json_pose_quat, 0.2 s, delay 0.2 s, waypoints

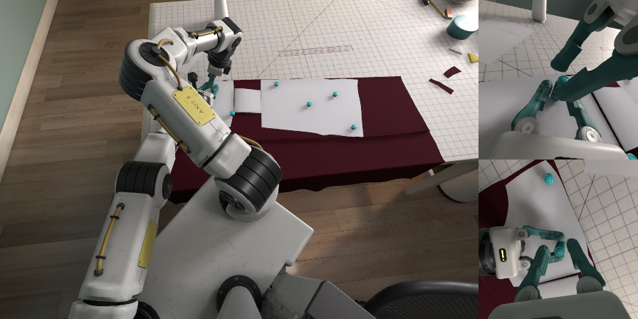R 425 -452 64, 29 18 -94, 53 -85 0, 27. L 423 -445 29, 29 -90 -32, -95 -31 0, 19. Camera -20 -50 696, 26 -32 -91, -78 -62 0
{"right": {"position": [0.425, -0.452, 0.064], "rotation": [0.048, -0.947, -0.269, -0.168], "gripper": 0.027}, "left": {"position": [0.423, -0.445, 0.029], "rotation": [0.343, 0.656, -0.479, 0.471], "gripper": 0.019}}

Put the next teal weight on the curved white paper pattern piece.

{"right": {"position": [0.424, -0.451, 0.059], "rotation": [0.048, -0.947, -0.272, -0.162]}, "left": {"position": [0.423, -0.444, 0.030], "rotation": [0.345, 0.653, -0.478, 0.476]}}
